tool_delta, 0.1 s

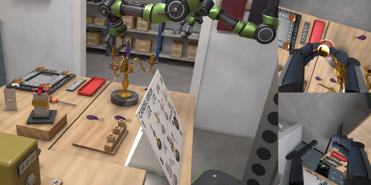R 290 288 1641, -32 91 25, 28 35 -90, 38, tips 0 -28 146, 12 27 146, -12 27 146. L -105 348 1371, -18 93 32, 98 18 2, 20, tips 0 19 144, 12 -19 146, -12 -18 146. Base. Camera 602, 3 39 92, 100 -9 0

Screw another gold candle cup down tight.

R500500500500500500499t500501500i500500500m500500500 L500501499496502507485t500493497i500507498m500506498 B500500500
